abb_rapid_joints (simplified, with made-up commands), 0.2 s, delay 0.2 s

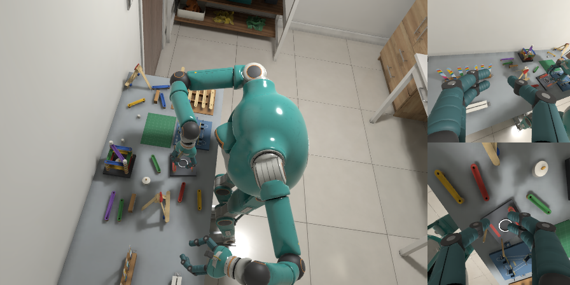R joints 90 20 -67 110 77 -97 131, 322 75 128, 7 4 -100, 90 -44 4, 30, tips 0 -24 145, 12 23 146, -12 23 146. L joints -16 65 77 105 -67 93 -108, 296 534 371, 73 -41 -55, -40 -91 15, 30, tips 0 24 146, 12 -23 147, -12 -23 147. Torso joints 470. Base. Camera 370 858 1421, -12 -57 -81, -99 1 14
T_ROB_R: MoveAbsJ [89.7,20.4,-67.3,110.1,77.2,-97.3,131.3], v10, fine, tool0;
T_ROB_R: g_MoveTo 30.0;
T_ROB_R: Set_thumb [0.0,-24.1,145.2];
T_ROB_R: Set_index [11.5,23.0,146.4];
T_ROB_R: Set_middle [-11.5,22.9,146.3];
T_ROB_L: MoveAbsJ [-15.9,65.1,76.9,105.1,-66.9,92.6,-107.6], v10, fine, tool0;
T_ROB_L: g_MoveTo 30.0;
T_ROB_L: Set_thumb [0.0,24.1,145.7];
T_ROB_L: Set_index [11.5,-23.0,146.5];
T_ROB_L: Set_middle [-11.5,-23.0,146.5];
Set_torso [470.2];
Set_base [0.0,0.0,0.0];

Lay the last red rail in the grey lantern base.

T_ROB_R: MoveAbsJ [86.6,11.3,-72.0,99.0,73.8,-94.4,135.3], v300, fine, tool0;
T_ROB_R: g_MoveTo 29.8;
T_ROB_R: Set_thumb [0.0,-24.8,145.4];
T_ROB_R: Set_index [11.5,23.6,146.4];
T_ROB_R: Set_middle [-11.5,23.0,146.2];
T_ROB_L: g_MoveTo 29.9;
T_ROB_L: Set_thumb [0.0,24.0,145.7];
T_ROB_L: Set_index [11.5,-22.4,147.0];
T_ROB_L: Set_middle [-11.5,-22.4,147.0];
